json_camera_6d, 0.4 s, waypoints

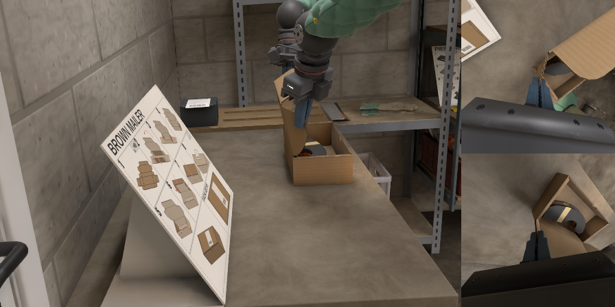R 160 -180 1423, -6 100 -1, 71 4 -70, 2. L 153 -71 1104, -6 79 62, 72 -39 57, 2. Base. Camera 463, -6 -94 -32
{"right": {"position": [0.160, -0.180, 1.423], "rotation": [0.700, 0.051, 0.713, 0.711, 0.040, -0.702], "gripper": 0.002}, "left": {"position": [0.153, -0.071, 1.104], "rotation": [-0.686, -0.482, 0.545, 0.725, -0.388, 0.569], "gripper": 0.002}, "base": [0.000, 0.000, 0.000]}

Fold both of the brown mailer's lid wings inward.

{"right": {"position": [0.184, -0.173, 1.405], "rotation": [0.885, 0.201, 0.420, 0.368, 0.253, -0.895], "gripper": 0.000}, "left": {"position": [0.178, -0.075, 1.121], "rotation": [-0.880, -0.420, 0.223, 0.381, -0.342, 0.859], "gripper": 0.000}, "base": [0.000, 0.000, 0.000]}
